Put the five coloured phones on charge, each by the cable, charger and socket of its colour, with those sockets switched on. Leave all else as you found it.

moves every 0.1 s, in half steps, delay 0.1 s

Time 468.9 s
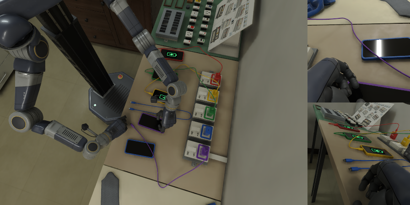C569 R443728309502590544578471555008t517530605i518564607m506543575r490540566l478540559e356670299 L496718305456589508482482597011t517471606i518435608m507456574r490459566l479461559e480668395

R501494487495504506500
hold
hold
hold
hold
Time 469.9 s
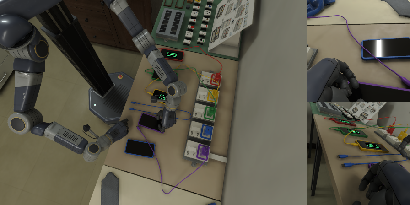C569 R446726305501591541580475554009t517529606i518564607m506543575r490540566l478540559e359667296 L496718305456589508482482597011t517471606i518435608m507456574r490459566l479461559e480668395

R550490480502502492500
R554490480500500490500e554496487
R556494478500500490500e558494489
R555498477502502489500e563498496
R551502479502502489500e562498498
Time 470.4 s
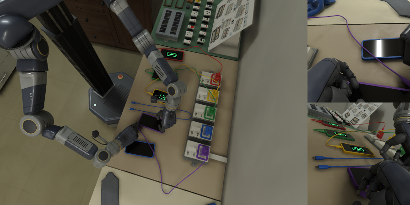C569 R463724297510590543578466553009t517529606i518564607m506543575r490540566l478540559e375667294 L496718305456589508482482597011t517471606i518435608m507456574r490459566l479461559e480668395

R545504481500500490500
R534502486
R521500495499500496500
R507500500
hold
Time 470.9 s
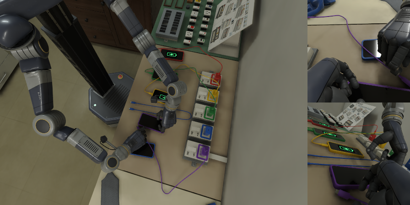C569 R471725294515589544576461553009t517529606i518564607m506543575r490540566l478540559e385666294 L496718305456589508482482597011t517471606i518435608m507456574r490459566l479461559e480668395

R499498503
hold
hold
hold
R497500507
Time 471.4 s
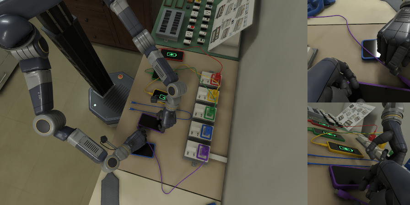C569 R471725294515589544576461553009t517529606i518564607m506543575r490540566l478540559e385666294 L496718305456589508482482597011t517471606i518435608m507456574r490459566l479461559e480668395

R496500512502500499500
R493502522503500498500
R492506527503500498500
R493510525504500499500
R496512519
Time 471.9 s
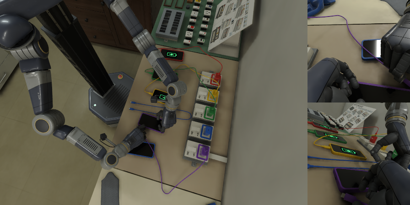C569 R470727298516587546575459552009t517529606i518564607m506543575r490540566l478540559e382669295 L496718305456589508482482597011t517471606i518435608m507456574r490459566l479461559e480668395

R501512512502500499500
R501512509
R500514507
R500516507t499504500i500496500
Rt499505500
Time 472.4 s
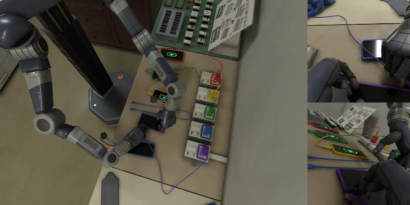C569 R470728299516587546575459551008t518531606i518564607m506543574r490540566l478540559e383670296 L496717305456589508482483597011t517471606i518435608m507456574r490459566l479461559e480668395

R500516507i500495500
Ri501495500
Ri500495500
Rt498501501i500495500
Rt498501501i500495500
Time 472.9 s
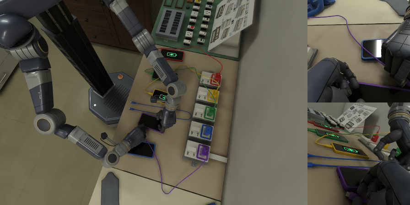C569 R470729299516587546575459551000t519536605i518557608m506543574r490540566l478540559e383670296 L496718305456589508482483597011t517471606i518435608m507456574r490459566l479461559e480668395

Rt499502501i501495500
Rt498502501i500500499
R497506507t498502501
R497500507
R499494506t499501502
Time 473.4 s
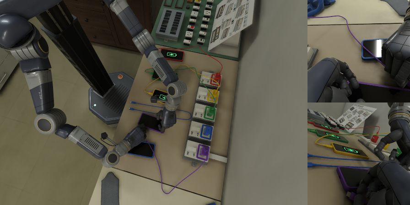C569 R470729300516587547575458551000t518540605i518557608m506543574r490540566l478540559e383671297 L496718305456589508482482597011t517471606i518435608m507456574r490459566l479461559e480668395

R501488504t500502502
R499486503t500503501
R497488502t501507495i502491495m500501498r500500499l501500499
Rt503515488i504483489m500500497r500500497l501500498
R499496503t504521483i505478484m500500497l501500497
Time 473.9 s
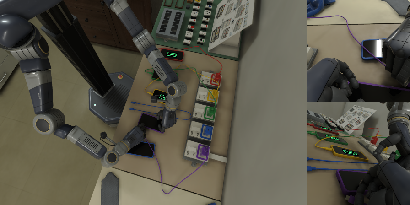C569 R470727300517587547575458551000t518544605i519554606m506543573r490540565l479540559e381670296 L496718305456589508482482597011t517471606i518435608m507456574r490459566l479461559e480668395

Ri504480486m500500497r500500497
Rm500500497r500500497l500500498
Rt504521483i505480485m500500497r500500497l500500498
Rt503518486i504483488m500500497r500500497l500501498
Rt503515488i504486490l500500498
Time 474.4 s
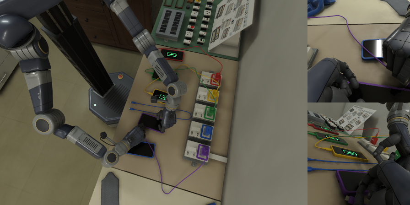C569 R470727300517587547575458551000t518543606i519553607m506543569r490540561l479540555e381670296 L496718305456589508482482597011t517471606i518435608m507456574r490459566l479461559e480668395

R499500503498500501500t502508493i502492494m501500500r500501500l501500500
R499500503498500504500t500495498i500504499m500500502r500501504l501499504
R499500503496498508500t500485501i499513502r500500504l500499504e510486490
R499500503495498511500t499485502i498514503m500498504r500499503
R501498502496500512500m500499504r500500502l500500502
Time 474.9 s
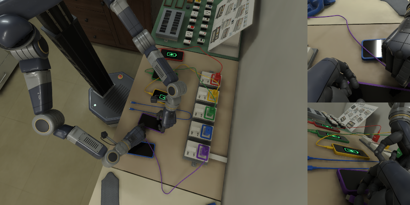C569 R470727300512588545576462552002t518535605i519560607m506543569r491540563l479539557e382669295 L496718305456589508482482597011t517471606i518435608m507456574r490459566l479461559e480668395

R501498504496500512500t500496500i499504500m500501505r500500502l500500502
R501500504494500512500i500500499
R499502503494500512500t500501500r499500502
R499504503497500509500i500499500
R499506503497500507500i500499500
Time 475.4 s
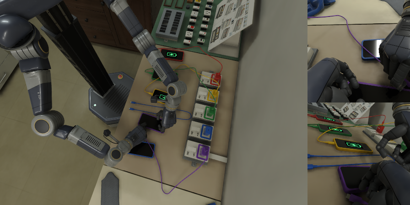C569 R470728300502591542580473554012t517528606i518566608m506544574r490540566l479539559e384666293 L496718305456589508482482597011t517471606i518435608m507456574r490459566l479461559e480668395

R498510501t500501500
R499512503i500499500
R499510503
R498510504t500501500
hold
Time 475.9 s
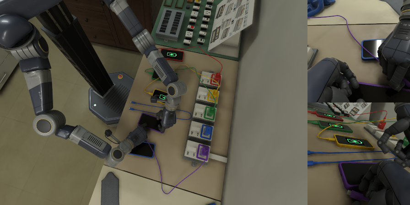C569 R470730300500591541581476554010t518529606i518565608m506544575r490540566l478539559e386666294 L496717305456589508482483597011t517471606i518435608m507456574r490459566l479461559e480668395

hold
hold
R500508507499500503500t499501501
R500508507498498504500
R500506507498498504500
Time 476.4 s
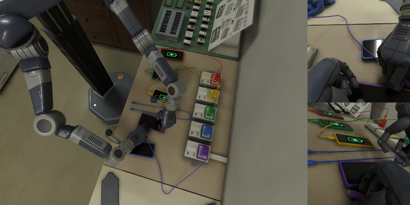C569 R470730300498592539581478554010t518529607i518565608m506544575r490540566l478539559e386665293 L496718305456589508482482597011t517471606i518435608m507456574r490459566l479461559e480668395

R500506507498498504500t499505500i500497500
Ri500497501
Ri500497501
Ri500497501
R496504505t500502500i500496501
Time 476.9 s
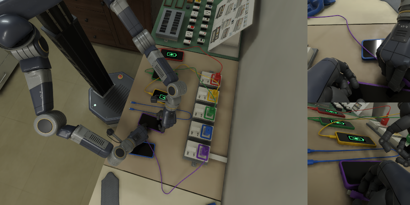C569 R470731300496592538581481556004t518533607i518561608m506544575r490540566l478539559e387665293 L496718305456589508482483597011t517471606i518435608m507456574r490459566l479461559e480668395

Rt500502500
Rt500503500i500496500
Rt500502498i501496498m500500499r500500499
Rt502512493i503487492m500500497r500500497l501500498
Rt503520486i505480485
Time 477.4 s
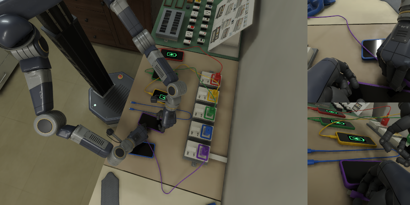C569 R470731300496592538581481556001t517535606i518559608m506544574r490540566l478539559e387665293 L496718305456589508482483597011t517471606i518435608m507456574r490459566l479461559e480668395

Rt503521486i504479484m500500497r500500497l501500497
Rt503522485i503478484m500500497r500500497
Ri504479486m500500497l501500497
Rm500500497r500500497
Rm500500497l500501498
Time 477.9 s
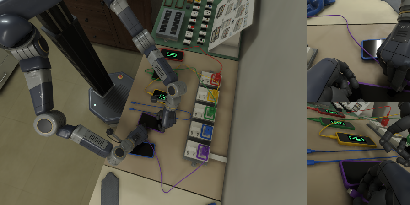C569 R470731300496592538581480556000t518536606i519557607m506544569r490540562l479539555e387665293 L496718305456589508482483597011t517471606i518435608m507456574r490459566l479461559e480668395

Rt503522484m500500497r500501497l500500498
hold
R499502503m500500497r500501498l500501498
R499500503
R498496504m500501498r500501498
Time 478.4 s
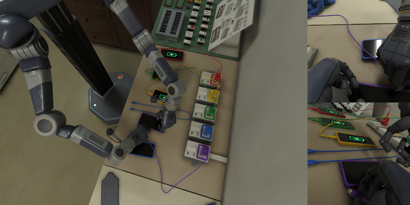C569 R470730300496592538581481556000t518536606i519557607m506544564r490541558l478540552e387665293 L496718305456589508482482597011t517471606i518435608m507456574r490459566l479461559e480668395

R498490504
R499484503t503521485i504480487m500501499r500501499l500501499
R499484503t502517488i503484490m500501498r500501498e501488494
R499488503t502513491i502488493l500501498
Rt502510493i502491495r500501499
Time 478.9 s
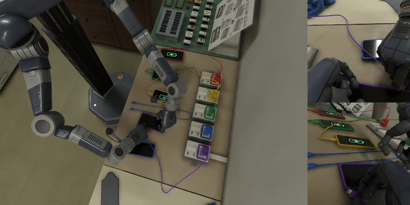C569 R470728300496592538581481556000t518536607i519557607m506546562r490542556l478542551e386663292 L496717305456589508482483597011t517471606i518435608m507456574r490459566l479461559e480668395

R499496503r499502499
Ri498491495
hold
hold
hold
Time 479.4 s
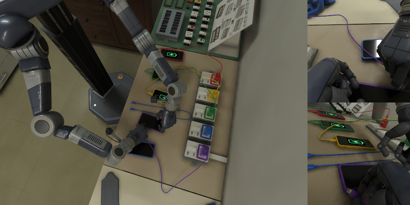C569 R470727300496592538581481556001t518535607i519557607m506546562r489543555l478542550e386663292 L496718305456589508482482597011t517471606i518435608m507456574r490459566l479461559e480668395

hold
R501498504497502499500
R505494507493504497500
R507492510488504494500
R511492512484504491500
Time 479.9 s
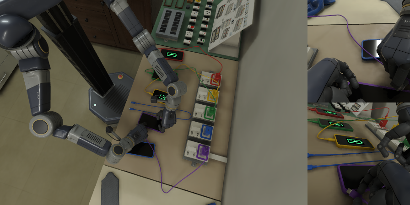C569 R471727301499594534582481555001t518535607i519557607m506546562r489544555l478542550e383663292 L496718305456589508482482597011t517471606i518435608m507456574r490459566l479461559e480668395

R513496515484506491500
R514498517484506491500
R512500514487506492500
R508502509491504494500
R505502507
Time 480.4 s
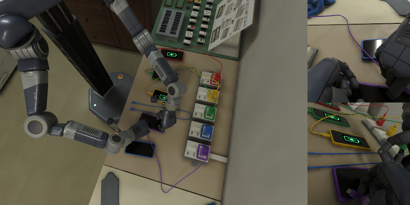C569 R475727303507597522583482553001t518535607i519557607m506546562r489544555l478542550e378664292 L496718305456589508482482597011t517471606i518435608m507456574r490459566l479461559e480668395

R501502504t501509494i501494497m500500501r500500501l500500501
R499502503t500503498i500498499m500500501r500500501
Rt500499500i500501500m500500499r500500499l500500499
Rt500498500i500502500m500500499r500500499l500500499
Rt500496500i499504500
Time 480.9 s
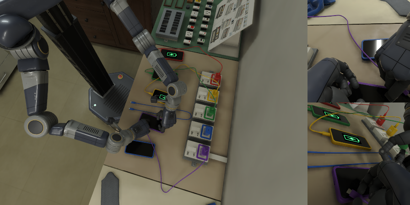C569 R475727303507597521583482553001t518535606i519557607m506546562r490543555l477542550e378664292 L496718305456589508482482597011t517471606i518435608m507456574r490459566l479461559e480668395

Rt500495500i499505500
Rt500495500i499505500m500499505r500497503l501499503
Rt500497500m500498507r500498506l501498506
Rt500499500i500502500m500499506r500497506l502497506
Rm500499507r500499506l501499505
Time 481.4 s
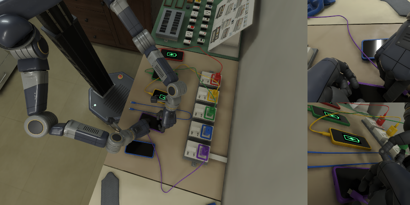C569 R475727303507597521583482553009t518529606i518563607m506544567r490541559l478540553e378664292 L496718305456589508482482597011t517471606i518435608m507456574r490459566l479461559e480668395

Rm500500506r500500504l500500503
Rm500500505r500501503l500500503
Rr500500502
Rr500500502
Rm500500501l501500501
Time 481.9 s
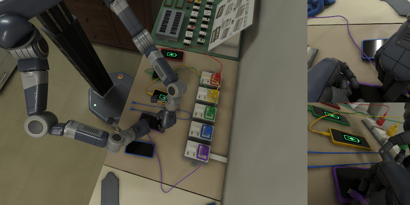C569 R475727303507597521583482553009t518529606i518564607m506544574r490540565l478539559e378664292 L496718305456589508482482597011t517471606i518435608m507456574r490459566l479461559e480668395

Rr500500501
Rr500500501
hold
hold
R499498503503500498500
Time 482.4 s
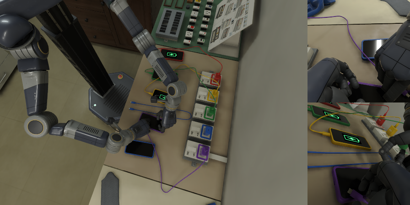C569 R475727303507597521583482553009t518529606i518564607m506544574r490540566l479539559e378664292 L496718305456589508482482597011t517471606i518435608m507456574r490459566l479461559e480668395

R498500501508500494500
R498502501514502493500
R499500503520502491500e508518512
R499502503522500490500
R501502502524500488500
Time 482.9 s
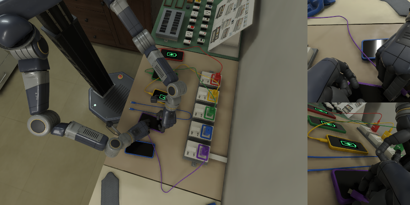C569 R475728304514593534582470549009t518529606i518564607m506544574r490540566l479539559e378668294 L496718305456589508482482597011t517471606i518435608m507456574r490459566l479461559e480668395

R502504503524500488500
R499502503522500490500
R499502503516500491500
R501504504511500495500
hold
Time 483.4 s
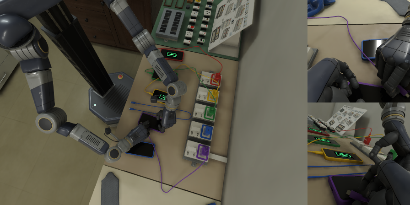C569 R476728304522583550578454542009t518530606i518564607m506544574r490540566l479539559e382673298 L496717305456589508482483597011t517471606i518435608m507456574r490459566l479461559e480668395

R499508506502500499500
Rt499499501
hold
hold
R498504508t498498501
